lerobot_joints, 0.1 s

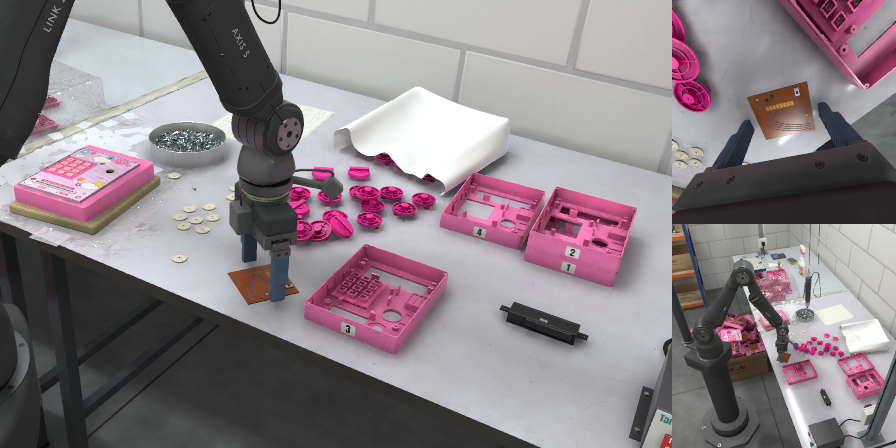R joints -32 42 108 0 31 21, 390 229 769, 0 0 -100, 19 -98 0, 92. Camera 199 -626 1364, 28 82 -50, 96 -28 8
{"j1.pos": -31.7, "j2.pos": 42.0, "j3.pos": 107.6, "j4.pos": 0.2, "j5.pos": 30.5, "j6.pos": 20.6, "grip.pos": 84}

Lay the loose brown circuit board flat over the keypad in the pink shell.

{"j1.pos": -31.7, "j2.pos": 42.8, "j3.pos": 107.5, "j4.pos": 0.2, "j5.pos": 29.7, "j6.pos": 20.6, "grip.pos": 84}
